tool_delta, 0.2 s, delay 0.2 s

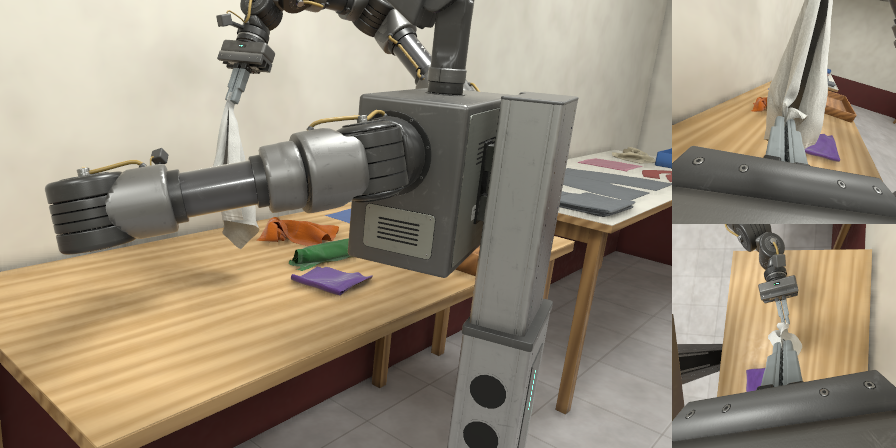R -210 125 1332, -21 89 -41, -89 0 46, 2. L -247 326 1260, 46 11 88, 89 -1 -46, 2. Base. Camera 1346, 2 28 96, 100 -7 0

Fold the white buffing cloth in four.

R501499498500500500499 L499500502500501500528 B500500500
